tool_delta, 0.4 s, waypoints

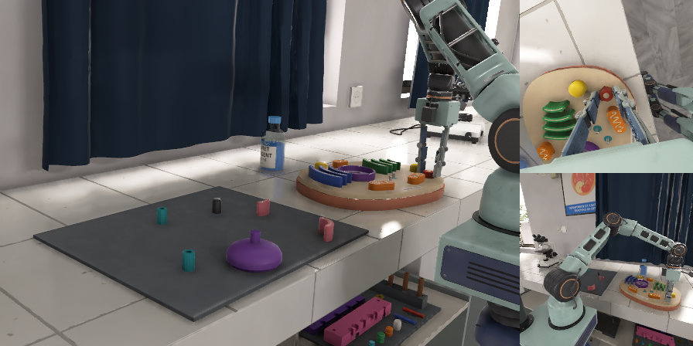R 474 333 1419, 0 100 0, 68 0 -73, 34. Base. Camera 400, 1 25 97, 100 -5 0

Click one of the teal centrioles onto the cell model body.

R453502473500500497499 B500500500
